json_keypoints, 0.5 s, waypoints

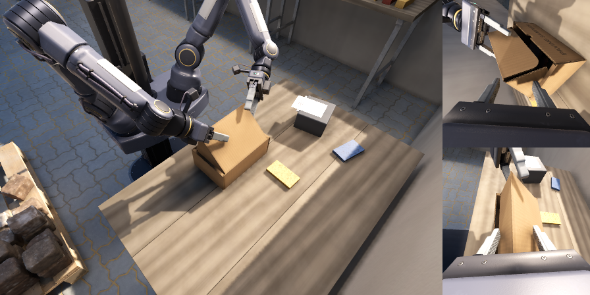R 465 -23 140, 19 71 -68, 96 1 29, 67. L 473 118 146, 43 -81 -39, -10 39 -91, 66. Base. Camera 840 -350 706, -45 42 -79, 69 72 -1
{"right": {"points": [442.2, -108.6, 221.6, 424.0, -23.8, 128.0, 506.9, -22.6, 153.0]}, "left": {"points": [421.1, 215.3, 193.8, 469.1, 135.1, 107.1, 477.4, 101.2, 185.7]}, "base": [0.0, 0.0, 0.000]}

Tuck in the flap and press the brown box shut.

{"right": {"points": [434.4, -108.6, 205.3, 416.9, -24.1, 111.4, 499.5, -23.0, 136.8]}, "left": {"points": [420.2, 214.0, 194.3, 468.8, 134.7, 107.1, 477.2, 100.3, 185.5]}, "base": [0.2, 0.1, 0.000]}
